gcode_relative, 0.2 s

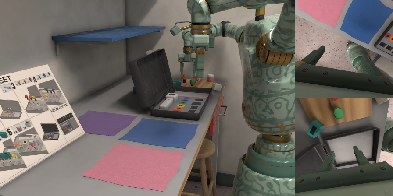R 408 -322 108, 3 11 -99, -98 21 0, 56. L 383 376 267, 0 0 -100, 0 -100 0, 110. Base. Camera 438 1433 469, 11 -96 -27, -99 -11 -1

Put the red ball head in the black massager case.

T1 G91 G1 X-12.1 Y-37.5 Z-4.6 A-1.8 B0.5 C0.0 S54.4
